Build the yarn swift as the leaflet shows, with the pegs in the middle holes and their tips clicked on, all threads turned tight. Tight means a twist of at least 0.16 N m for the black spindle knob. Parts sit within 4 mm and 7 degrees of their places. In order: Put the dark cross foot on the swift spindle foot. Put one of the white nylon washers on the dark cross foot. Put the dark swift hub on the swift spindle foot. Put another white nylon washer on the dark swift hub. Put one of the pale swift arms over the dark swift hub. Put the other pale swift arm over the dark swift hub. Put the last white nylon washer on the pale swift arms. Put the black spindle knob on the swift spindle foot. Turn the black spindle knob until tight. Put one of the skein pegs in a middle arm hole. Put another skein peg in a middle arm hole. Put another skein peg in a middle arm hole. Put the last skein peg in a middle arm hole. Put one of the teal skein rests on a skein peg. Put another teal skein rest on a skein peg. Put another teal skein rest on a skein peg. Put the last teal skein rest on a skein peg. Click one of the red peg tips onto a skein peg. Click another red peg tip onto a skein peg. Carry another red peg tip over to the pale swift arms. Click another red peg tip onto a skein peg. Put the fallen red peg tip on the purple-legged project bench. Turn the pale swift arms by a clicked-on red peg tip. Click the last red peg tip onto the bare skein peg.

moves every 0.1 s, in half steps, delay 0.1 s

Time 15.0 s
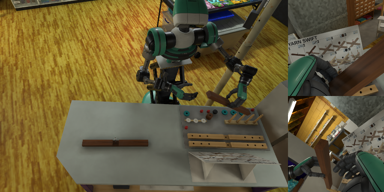C554 R600728429596500527527500404058t515510624i521583626m504584625r488584622l473586609e526783502 L652731414448585490491506599033t516476624i520427625m504427626r487435621l472432609e696744507

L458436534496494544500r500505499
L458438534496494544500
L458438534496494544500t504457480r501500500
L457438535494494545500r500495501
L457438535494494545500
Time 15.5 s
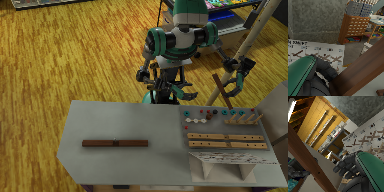C554 R600728429596500527527500404058t515510624i521583626m504584625r488584622l473586609e526783502 L640714422421558483483506598033t516476624i519427625m504427626r488437621l472432609e693751510

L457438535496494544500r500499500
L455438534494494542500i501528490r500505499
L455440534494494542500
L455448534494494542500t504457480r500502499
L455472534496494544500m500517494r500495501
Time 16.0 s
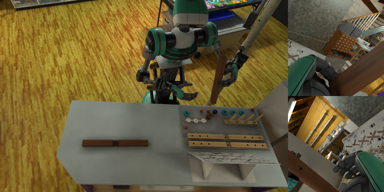C554 R600728429596500527527500404058t515510624i521583626m504584625r488584622l473586609e526783502 L630699430407527476476503597033t515476624i521428625m505427626r488439620l472432609e688757510

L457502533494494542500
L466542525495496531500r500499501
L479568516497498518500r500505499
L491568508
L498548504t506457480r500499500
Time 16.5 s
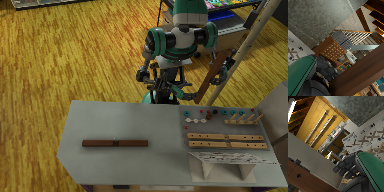C554 R600728429596500527527500404058t515510624i521583626m504584625r488584622l473586609e526783502 L621706435404500471471500596033t514476624i521428625m504427626r488439620l472432609e677774524

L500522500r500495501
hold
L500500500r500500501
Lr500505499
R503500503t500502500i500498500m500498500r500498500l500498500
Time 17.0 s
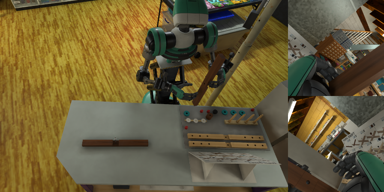C554 R600728429596500527527500404058t515510624i521583626m504584625r488584622l473586609e526783502 L621710435404501472472500596033t514476624i521428625m504427626r488437621l472432609e677775526

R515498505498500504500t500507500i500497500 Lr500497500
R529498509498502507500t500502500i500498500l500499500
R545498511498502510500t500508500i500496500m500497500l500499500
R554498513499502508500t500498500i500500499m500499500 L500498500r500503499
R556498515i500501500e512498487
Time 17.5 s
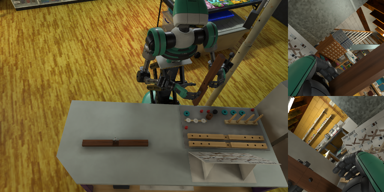C554 R608728431596505526526500404049t515517625i521579625m504580625r488582622l473584609e528783500 L621710435404501472472500596033t514476624i521428625m504427626r488435621l472432609e677775526

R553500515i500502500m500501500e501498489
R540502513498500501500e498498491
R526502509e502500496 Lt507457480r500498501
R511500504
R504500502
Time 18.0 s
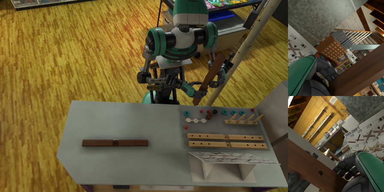C554 R617728434596506526526500404054t515513624i521582625m504581625r488582622l473583609e528783498 L621710435404501472472500596033t515476624i521428625m504427626r488437621l472432609e677775526

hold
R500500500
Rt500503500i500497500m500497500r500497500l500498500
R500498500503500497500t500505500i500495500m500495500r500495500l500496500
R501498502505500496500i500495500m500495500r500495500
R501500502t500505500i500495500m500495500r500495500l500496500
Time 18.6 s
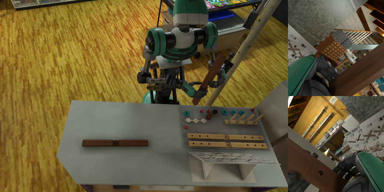C554 R617728434596506526526500404049t515515624i521579625m504579625r488580622l473581609e529783498 L621710435404501472472500596033t515476624i521428625m504427626r488437621l472432609e677775526

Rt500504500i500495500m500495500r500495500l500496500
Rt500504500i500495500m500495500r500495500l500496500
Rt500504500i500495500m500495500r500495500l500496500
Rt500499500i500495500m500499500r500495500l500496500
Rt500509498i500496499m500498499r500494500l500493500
